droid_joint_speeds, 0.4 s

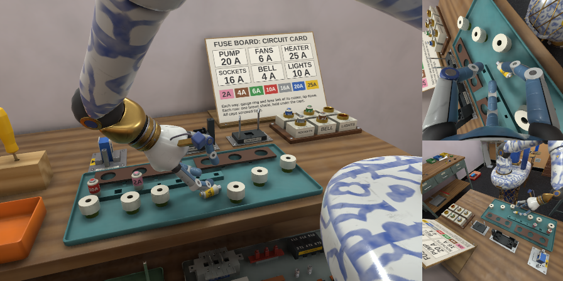R joints -81 61 -32 86 -6 69 -48, 378 285 67, 20 -68 -71, -21 67 -71, 38, tips 0 -27 147, 23 13 146, -23 13 146. Torso joints 579. Base. Camera -110 384 371, 88 -21 -43, -24 -97 -4

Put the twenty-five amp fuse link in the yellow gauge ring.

[0.00, 0.05, 0.02, -0.03, 0.01, -0.01, 0.02, 0.73, 0.000, 0.000, 0.000, 0.000, 0.000, 0.000, 0.000, 0.000, 0.000, 0.000, 0.000, 0.000, 0.000]
